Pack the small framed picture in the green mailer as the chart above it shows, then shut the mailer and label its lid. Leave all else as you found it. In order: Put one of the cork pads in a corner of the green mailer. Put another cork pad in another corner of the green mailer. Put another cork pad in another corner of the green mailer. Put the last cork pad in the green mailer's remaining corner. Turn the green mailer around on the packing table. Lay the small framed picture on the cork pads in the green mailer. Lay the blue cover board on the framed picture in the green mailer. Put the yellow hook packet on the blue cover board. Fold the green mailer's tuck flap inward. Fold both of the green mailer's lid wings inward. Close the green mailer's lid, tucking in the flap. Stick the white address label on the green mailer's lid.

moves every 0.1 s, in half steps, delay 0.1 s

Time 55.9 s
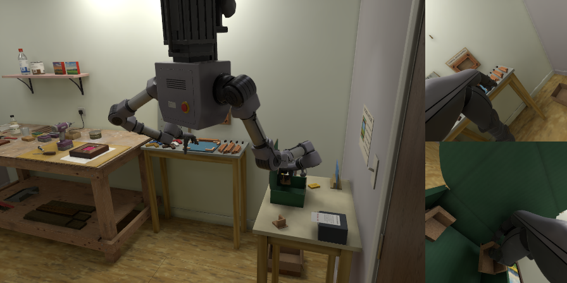C519 R589680618491591540415472544000t515535624i521555625m505545562r488543556l472540551e554619546 L456656691515597521444526421096t515512623i526395624m505394625r484394622l460398603e370583626

R500538500
R500530502500500500500
R500520500t502508498i499492497
R500510500t501503499i500497499
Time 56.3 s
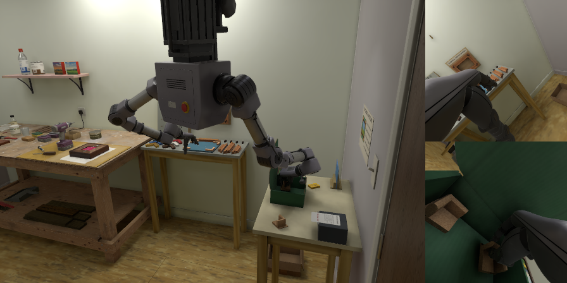C519 R589689618492591540415472545000t515535624i521555625m505545562r488543556l472540551e556618549 L456656691515597521444526421096t515512623i526395624m505394625r484394622l460398603e370583626

Rt500499500i500501500
hold
Rt500499500i500501500
hold
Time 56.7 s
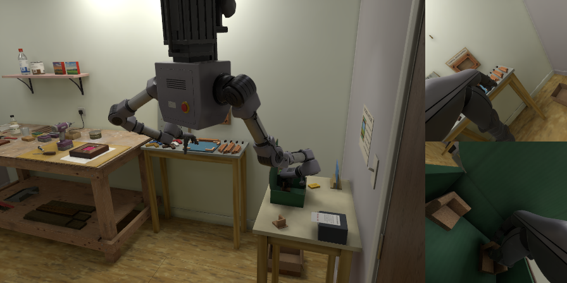C519 R589690618492591540415473545003t515533624i521557625m505545562r488543556l472540551e557617549 L456656691515597521444526421096t515512623i526395624m505394625r484394622l460398603e370583626

Rt500497500i500503500
Rt500495500i500506500m500499503r500499503l500499502
Rm500498507r500499505l500499504
Rt500498500i500504500m500498508r500499505l500499504
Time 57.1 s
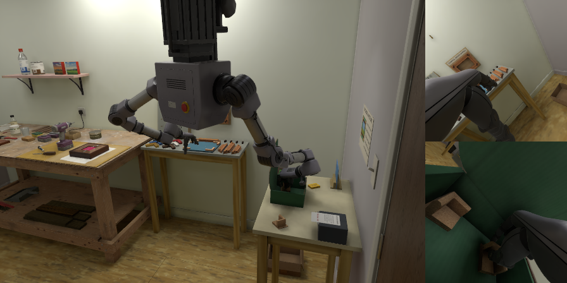C519 R589690618492591540415473545007t514530624i522560625m505545563r488542556l472540552e557617549 L456656691515597521444526421096t515512623i526395624m505394625r484394622l460398603e370583626

R500496500m500499507r500499505l500499504
R504478500502502498500m500500505r500499505l500499504
R510462497504504496500t500499500i500502500m500501503r500499504l500499503
R525470493511508491500t501496500i501506500l500499502
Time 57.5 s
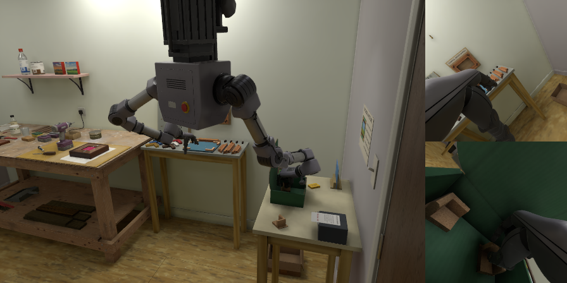C519 R589688618493591540415473546010t514528624i522564625m505543572r489541563l473539557e556618548 L456656691515597521444526421096t515512623i526395624m505394625r484394622l460398603e370583626

R539490492518514484500t501495500i501506500
R545506491520516482500
R538516494516514484500
R522526498511508489500t500499500
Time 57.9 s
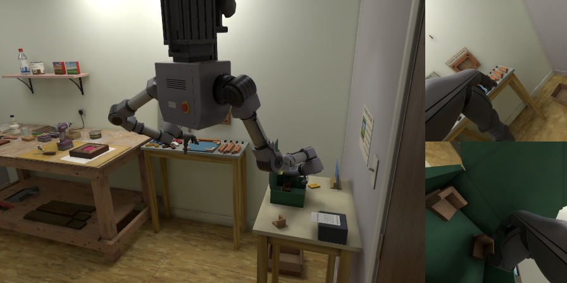C519 R597685617505586550417476550018t515524624i522570625m505544574r489540566l473538559e555620540 L456656691515597521444526421096t515512623i526395624m505394625r484394622l460398603e370583626

R500534502
R485524510
R475510515500502500500
R471502513
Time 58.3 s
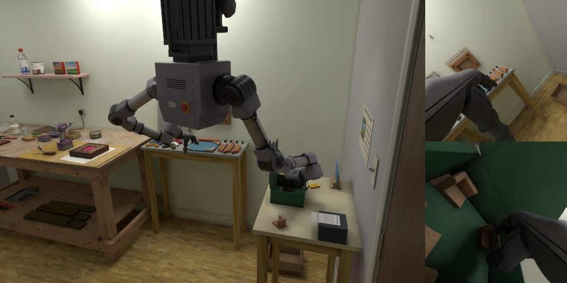C519 R598690618511584554417478552019t515523624i523570625m505544574r489540566l473538559e555620540 L456656691515597521444526421096t515512623i526395624m505394625r484394622l460398603e370583626

R473500511
R479498510
R485500508
hold
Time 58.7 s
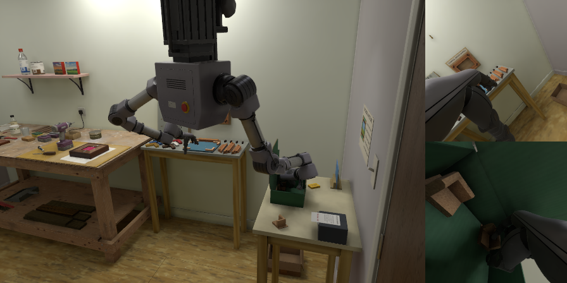C519 R593690620512584554418478553019t515523624i523570625m505544574r489540566l473538559e550622540 L456656691515597521444526421096t515512623i526395624m505394625r484394622l460398603e370583626

hold
R504500500
R508500499
R507500507
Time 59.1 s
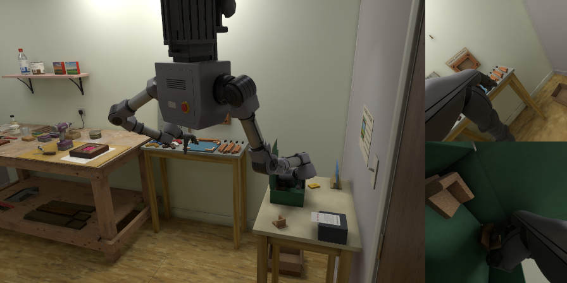C519 R592690621512584554418478553019t515523624i523570625m505544574r489540566l473538559e550622541 L456656691515597521444526421096t515512623i526395624m505394625r484394622l460398603e370583626

R501500514
R498500514
R498500502
R503498490
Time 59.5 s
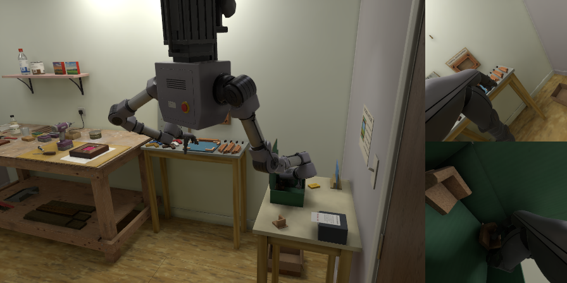C519 R593690623512584554418478553019t515523624i523570625m505544574r489540566l473538559e551621543 L456656691515597521444526421096t515512623i526395624m505394625r484394622l460398603e370583626

R504496483
R505498487
hold
R500500500
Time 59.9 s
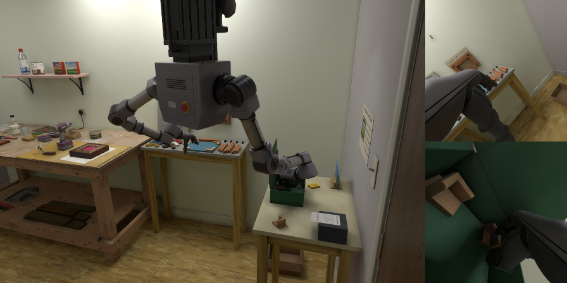C519 R594690620512584554418478553019t515523624i523570625m505544574r489540566l473538559e551622541 L456656691515597521444526421096t515512623i526395624m505394625r484394622l460398603e370583626

hold
R500496498
R501478490498502500500
R501460474496506500500
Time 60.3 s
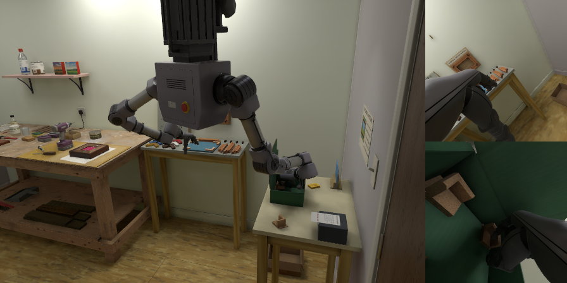C519 R594690620512584554418478553019t515523624i523570625m505544574r489540566l473538559e551622540 L456656691515597521444526421096t515512623i526395624m505394625r484394622l460398603e370583626

R502452447494514501500
R504450423490522499500
R500454407488528497500
R498460404488530497500
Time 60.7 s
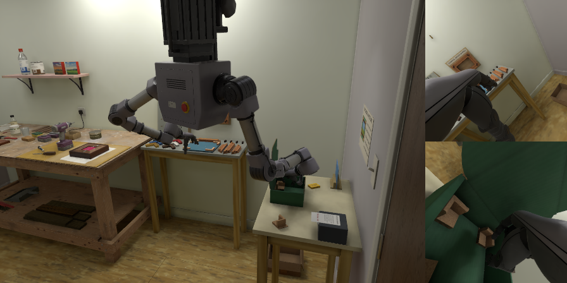C519 R594680610517586548424481561019t515523624i523570625m505544574r489540566l473538559e545625526 L456656691515597521444526421096t515512623i526395624m505394625r484394622l460398603e370583626

R491464400487532495500
R483470401489532493500
R472480406491534491500
R464488411493534489500
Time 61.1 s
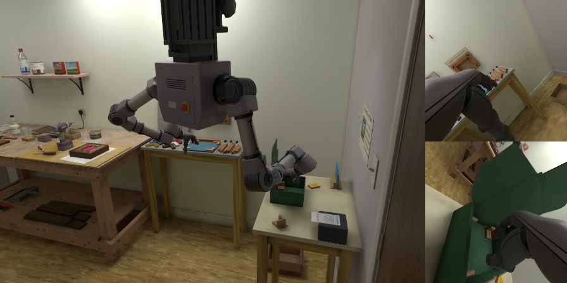C519 R593672589529589535439490579019t515523624i523570625m505544574r489540566l473538559e536623501 L456656691515597521444526421096t515512623i526395624m505394625r484394622l460398603e370583626

R461496414495536492500
R460504410500538498500
R462508408502536502500
R460508406500534504500
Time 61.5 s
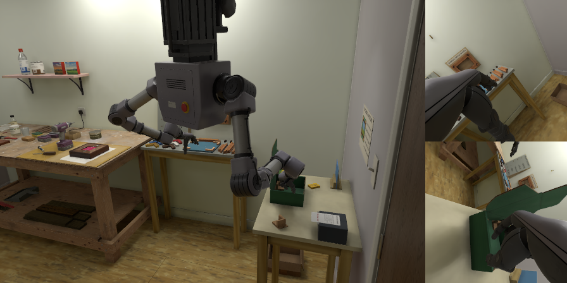C519 R585671569541589522462495592019t515523624i523570625m505544574r489540566l473538559e522615481 L456656691515597521444526421096t515512623i526395624m505394625r484394622l460398603e370583626

R454504404498534504500
R450500409494530505500
R451498415490524503500
R454498427488520501500
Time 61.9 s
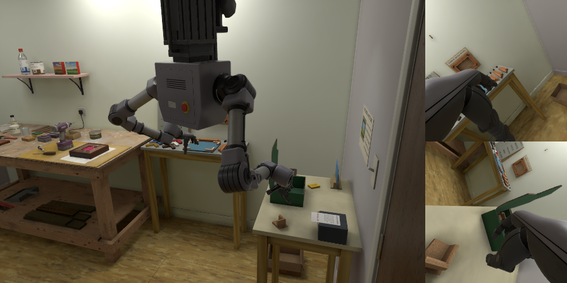C519 R576672549542590511485495599019t515523624i523570625m505544574r489540566l473538559e511600464 L456656691515597521444526421096t515512623i526395624m505394625r484394622l460398603e370583626

R459506440490516501500
R469514457492512501500
R483512476494506501500
hold
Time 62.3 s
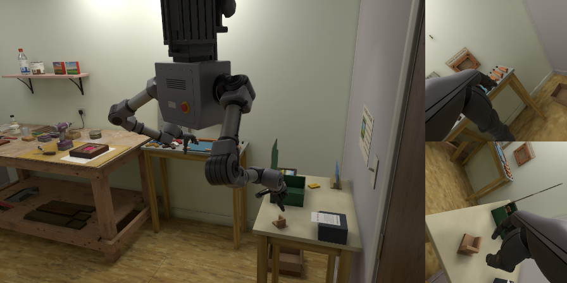C519 R567673535541591499497502600019t515523624i523570625m505544574r489540566l473538559e502591459 L456656691515597521444526421096t515512623i526395624m505394625r484394622l460398603e370583626

hold
hold
R500516500
R500532500
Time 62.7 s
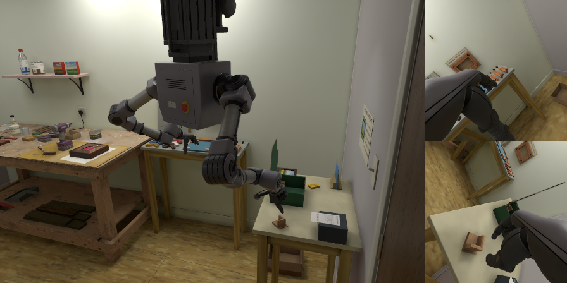C519 R567673534541591498498503600019t515523624i523570625m505544574r489540566l473538559e500591459 L456656691515597521444526421096t515512623i526395624m505394625r484394622l460398603e370583626

R500546500
R500554500
R500554500
R498548500
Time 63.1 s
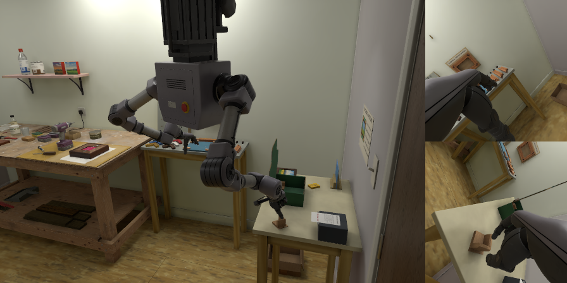C519 R567683534541591498498503600019t515523624i523570625m505544574r489540566l473538559e499596464 L456656691515597521444526421096t515512623i526395624m505394625r484394622l460398603e370583626

R500538500
R500524500
R500512500
hold
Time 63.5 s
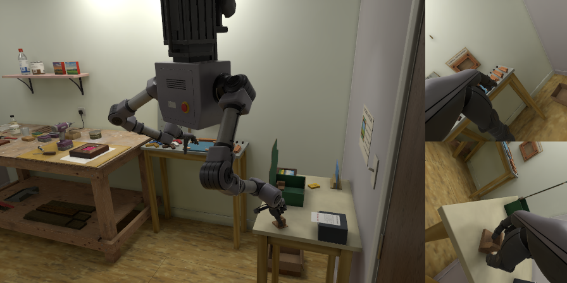C519 R567691534541591498498503600019t515523624i523570625m505544574r489540566l473538559e498600468 L456656691515597521444526421096t515512623i526395624m505394625r484394622l460398603e370583626

hold
Rt500501500i500499500
Rt500504500i500496500
hold
Rt500504500i500496500
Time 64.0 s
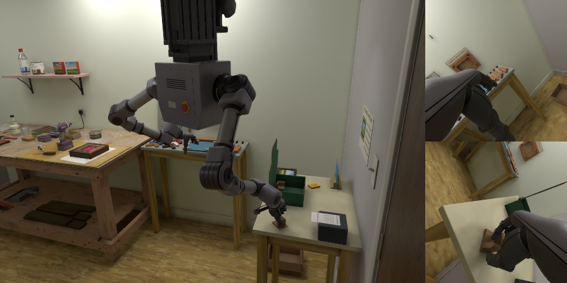C519 R566691534541591498498503600015t515525624i522568625m505544574r489540566l473538559e498601468 L456656691515597521444526421096t515512623i526395624m505394625r484394622l460398603e370583626

Rt500503500i500496500
Rt500503500i500496500
Rt500503500i500496500
Rt500504500i500495500
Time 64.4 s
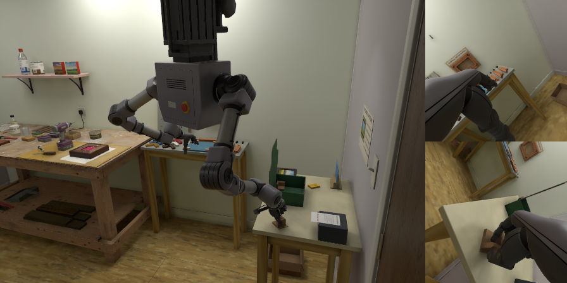C519 R566691534541591498498503600009t515529624i522563625m505544574r489540566l473538559e498601468 L456656691515597521444526421096t515512623i526395624m505394625r484394622l460398603e370583626

Ri500495500
Rt500503500i500495500
Rt500504500i500495500
Ri500495500
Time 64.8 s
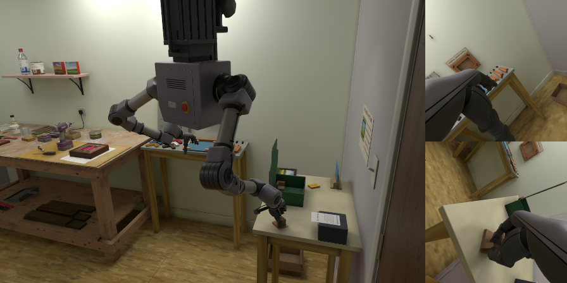C519 R566691534541591498498503600003t515533624i521557626m505544574r489540566l473538559e498601468 L456656691515597521444526421096t515512623i526395624m505394625r484394622l460398603e370583626

Rt500502500i500497499
Rt501506498i500493497m500500498r500500499l500500499
Rt501511496i499490495m500500497r500500497l500500497
Rm500500497
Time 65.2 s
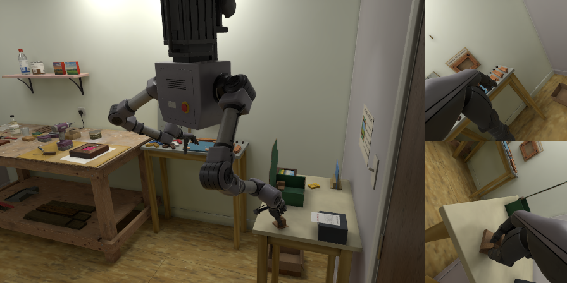C519 R566691534541591498498503600001t515534624i521555625m505544573r489540565l473538559e498601468 L456656691515597521444526421096t515512623i526395624m505394625r484394622l460398603e370583626

Rt501512497i499489496m500500497r500500497l500500498
Rt502511497m500500497r500500497l500500498
Rm500500497l500500498
Rm500500497r500500497l500500498
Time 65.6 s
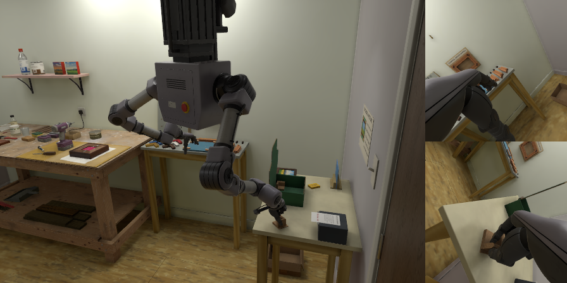C519 R566691534541591498498503600000t514534624i521555625m505544569r489540561l473538555e498601468 L456656691515597521444526421096t515512623i526395624m505394625r484394622l460398603e370583626

hold
R500496500m500500497r500501497l500501498
R505480510500498502500
R510460521498494502500
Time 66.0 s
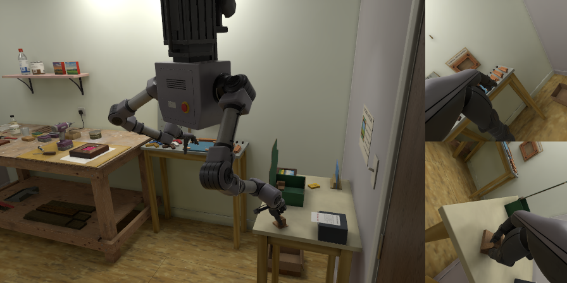C519 R566690534541591498498503600000t515535624i521555626m505544565r488541558l473538553e498600468 L456656691515597521444526421096t515512623i526395624m505394625r484394622l460398603e370583626

R521448544496488502500m500501498r500501499l500501499
R529444565496484504500
R539446580496482504500
R541448586496480502500i499488495r500501499l500501499
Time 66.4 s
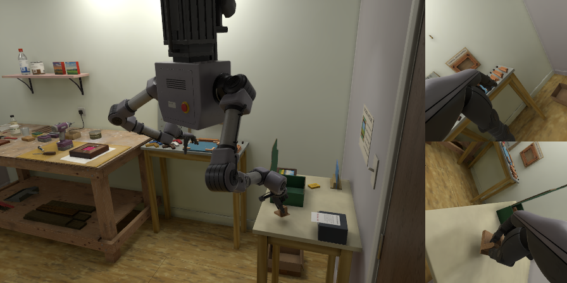C519 R571680545539592500488505599000t514535624i521555626m505545563r488542556l472539552e502603469 L456656691515597521444526421096t515512623i526395624m505394625r484394622l460398603e370583626

R541452586498480500500
R543454584498482500500
R547458581500482498500
R550462587502480496500
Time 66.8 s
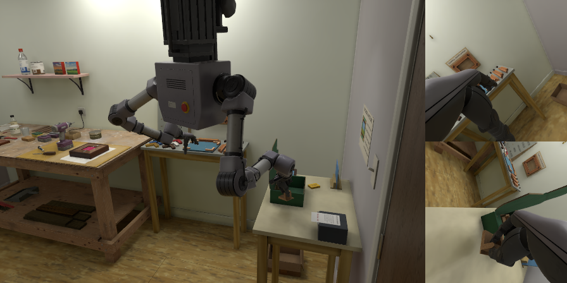C519 R580670563538592503475507596000t514535624i521555625m505545563r488543555l472540551e511615481 L456656691515597521444526421096t515512623i526395624m505394625r484394622l460398603e370583626

R550474589501476494500
R548484589503474494500
R550492591503472494500
R550496591504470496500
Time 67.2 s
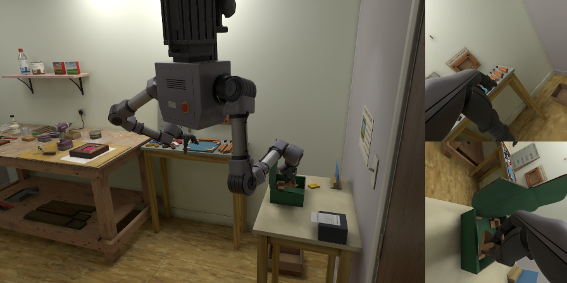C519 R591665582541590512458507591000t514535624i521555625m505545563r488543555l472540551e522624501 L456656691515597521444526421096t515512623i526395624m505394625r484394622l460398603e370583626

R550494593504470498500
R550492591504472502500
R545494584503476506500
R541500578501480506500t504511497
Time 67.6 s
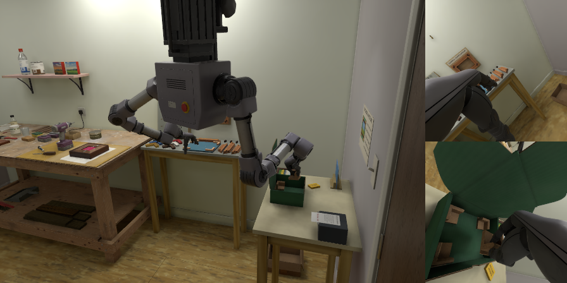C519 R601664602538590523440505580000t514535624i521555625m505545563r488543555l472540551e536627522 L456656691515597521444526421096t515512623i526395624m505394625r484394622l460398603e370583626

R530516557499486506500
R518530534498492504500
R508524515
hold
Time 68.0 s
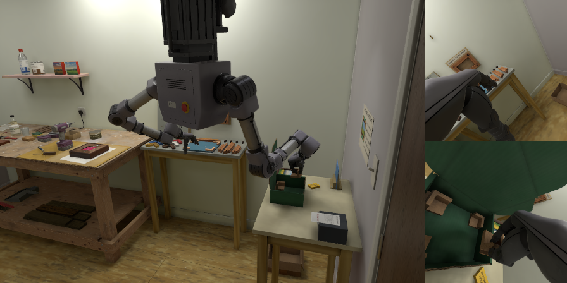C519 R607667613532591525432503574000t515535624i521555625m505545563r488543555l472540551e546624537 L456656691515597521444526421096t515512623i526395624m505394625r484394622l460398603e370583626

R500500500500500500500
hold
R500502500
R500514498
R498530498
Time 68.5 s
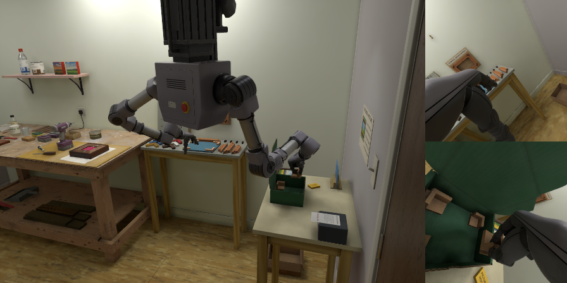C519 R607668613532591525432503574000t515535624i521555625m505545563r488543555l472540551e546624538 L456656691515597521444526421096t515512623i526395624m505394625r484394622l460398603e370583626

R496548500
R496558502
R496560500500498500500
R498552500
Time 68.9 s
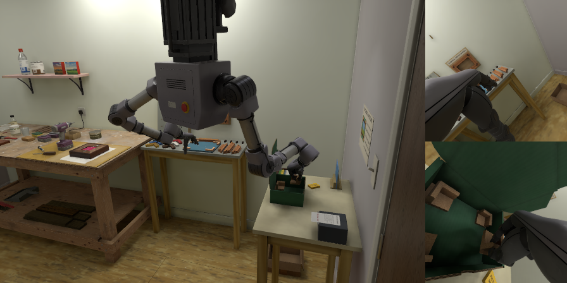C519 R606679613532591525432503574000t515535624i521555625m505545563r488543555l472540551e545624539 L456656691515597521444526421096t515512623i526395624m505394625r484394622l460398603e370583626

R498546500
R498538500
R500530498
R500520500t501508498i499491497
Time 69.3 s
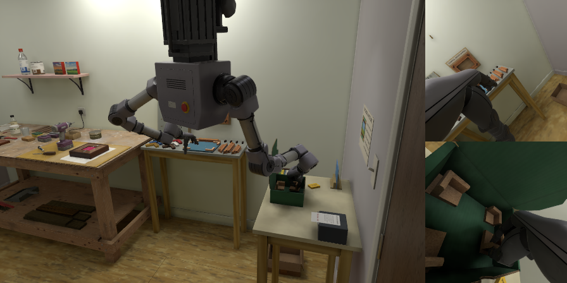C519 R606688613531591525432503573000t515535624i521555625m505545563r488543555l472540551e546623540 L456656691515597521444526421096t515512623i526395624m505394625r484394622l460398603e370583626

R500508500t501503499i500497499
R500502500t501500500i500501500
Rt500499500
Ri500501500
